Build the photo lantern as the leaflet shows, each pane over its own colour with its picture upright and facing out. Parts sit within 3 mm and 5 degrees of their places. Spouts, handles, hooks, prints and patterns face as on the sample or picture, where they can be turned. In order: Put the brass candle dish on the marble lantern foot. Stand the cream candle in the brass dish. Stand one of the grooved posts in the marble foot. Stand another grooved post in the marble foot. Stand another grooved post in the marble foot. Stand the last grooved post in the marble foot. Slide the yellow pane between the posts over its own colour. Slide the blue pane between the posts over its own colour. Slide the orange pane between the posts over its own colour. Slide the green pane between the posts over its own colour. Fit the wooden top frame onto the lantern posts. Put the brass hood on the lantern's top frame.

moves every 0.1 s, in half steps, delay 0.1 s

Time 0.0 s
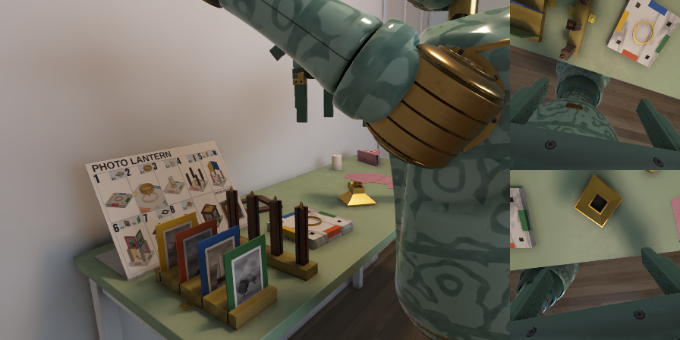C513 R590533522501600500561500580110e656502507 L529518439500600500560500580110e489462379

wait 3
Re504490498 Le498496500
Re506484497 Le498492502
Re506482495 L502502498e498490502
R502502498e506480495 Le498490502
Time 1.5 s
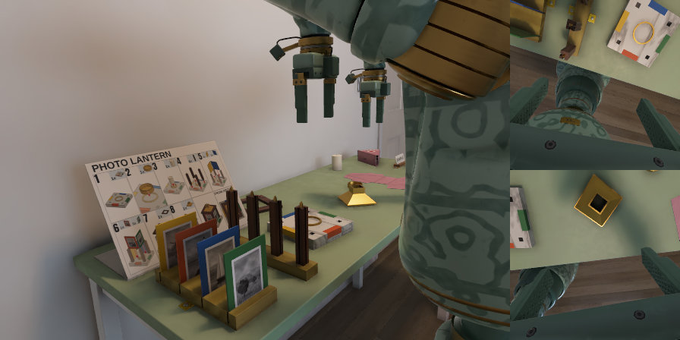C513 R590533522501600499561500580110e659486504 L529518439500600500560501580110e489454380

R500500500e502464498 L502498500e500484502
Re502462498 Le500486502
R500498500e500464498 Le500486502
Re500466498 Le500486502
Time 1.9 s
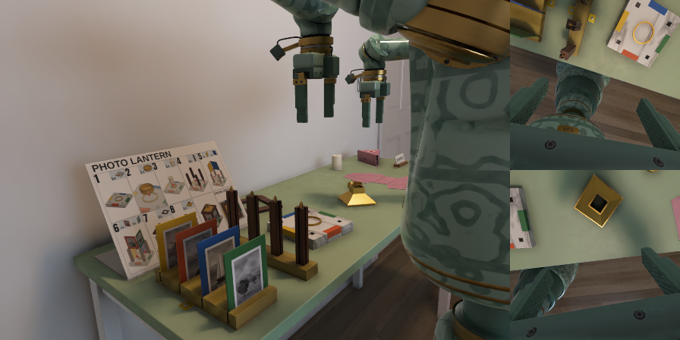C513 R590533522501600499561500579110e659477504 L529518439499600500560501580110e489451381

Re500466500 Le500488502
Re498466500 L500498500e498488502
R500498498e498462500 Le500486502
R500498498e496460500 Le500486502
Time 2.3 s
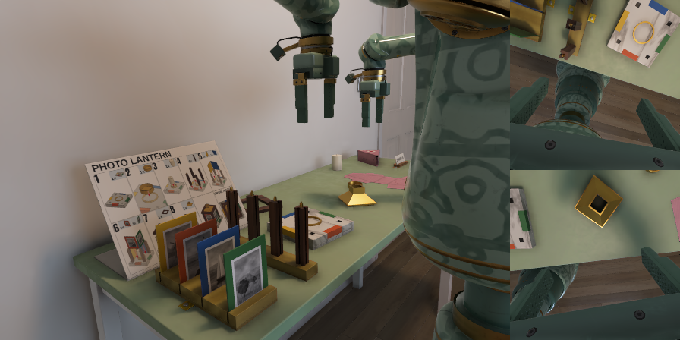C513 R590533523501600500561500579110e658469504 L529518439499600499560501580110e489448381

Re498472500 L502498498e500490500
R500498500e498484500 Le500494500
Re500492500 Le500496500
hold
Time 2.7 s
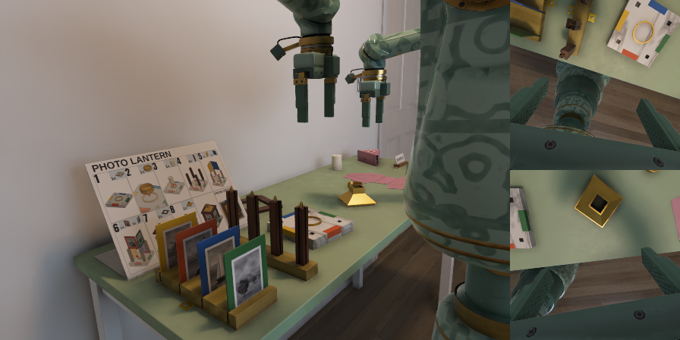C513 R590533522501600500561499580110e657463504 L529518439499600499560501580110e489446382

hold
R502500500500498500495 L498498496
R503518510500488502500 L486500481
R504542520500476502488 L470506463
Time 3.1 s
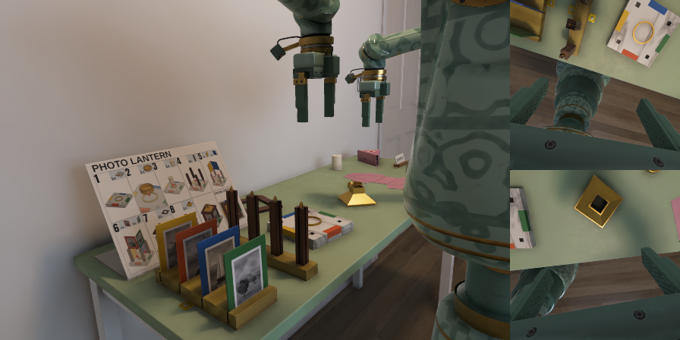C513 R590533523501600500560500580108e657462504 L529518439499600500560501580110e489446382

R507566529502466500500e487518508 L453510443e485502474
R511584539502456500491e481528510 L439512426e453508421
R513594543500450502500e477530509 L432510419502500498500
R511594543502450502492 L432514417
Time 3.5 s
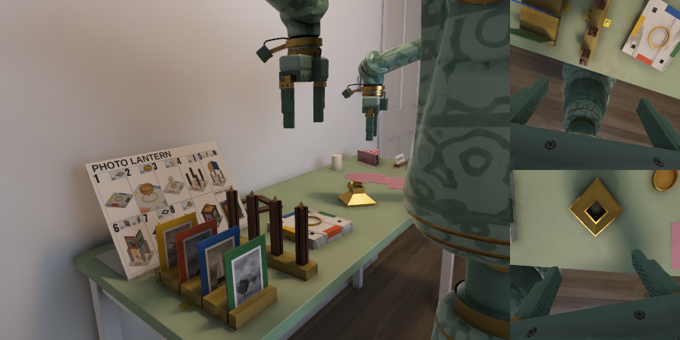C513 R592547529501600500538500592087e654466506 L520520427499600500560501580110e481446369

R511590543502452502500 L432514419
R511584541502456502497 L434512419
R508564531502466502500 L432512419
R506542519502476502500 L432514417
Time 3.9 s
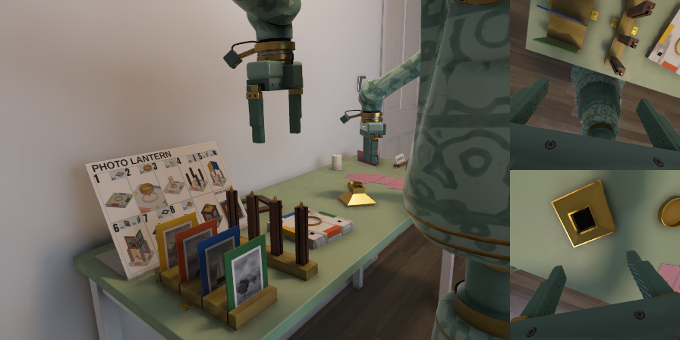C513 R594567538500600499503501600076e646472509 L505523409500600500560500580110e474451346

R503518510 L432514417
R500504502502498500500 L432514417
L430512419500500502500
L432514419
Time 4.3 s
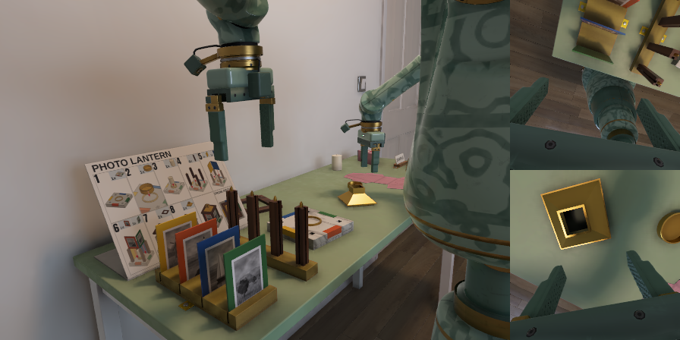C513 R595573541500600500492500600076e643474509 L491527390501600500560499580110e474456321

L432514417
L430512419
L433512423
L439512428
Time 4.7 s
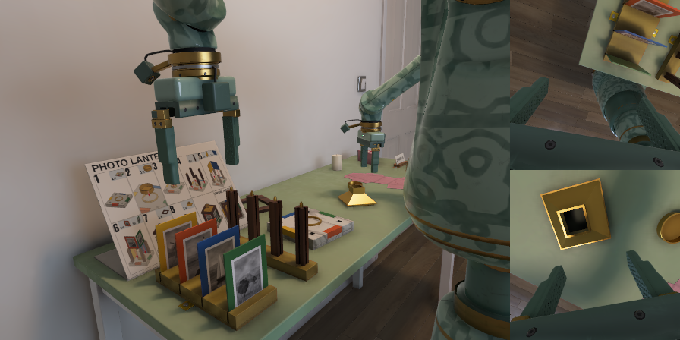C513 R595573541500600500492500600076e643474509 L476530372500600501560499580110e481462301

L453508445
L470504463
L484502482
hold
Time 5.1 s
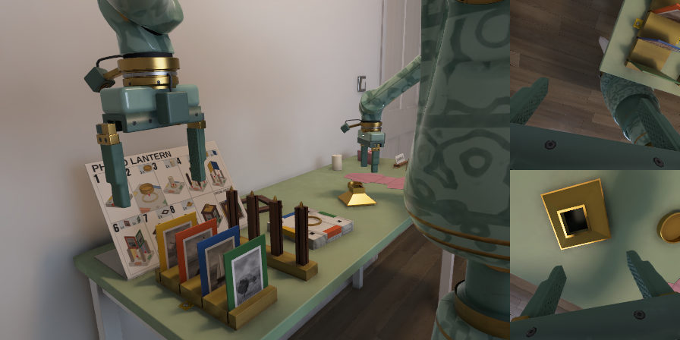C513 R595573541500600500492500600076e643474509 L466532359501600501560499580110e487465291

hold
hold
B501496501
B506485505
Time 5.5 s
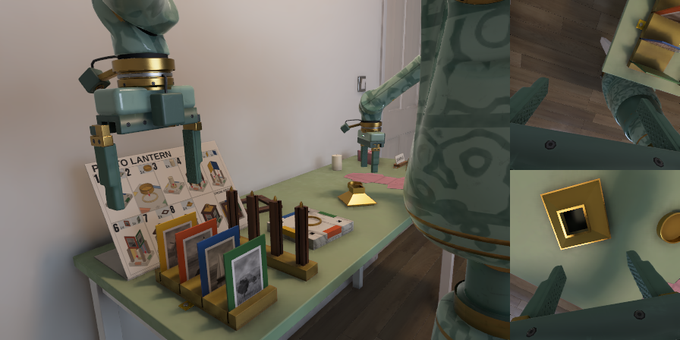C513 R595573541500600500492500600076e643474509 L466532359500600500560500580110e488465291

B512471509
B517460513
B519454514
B519454514
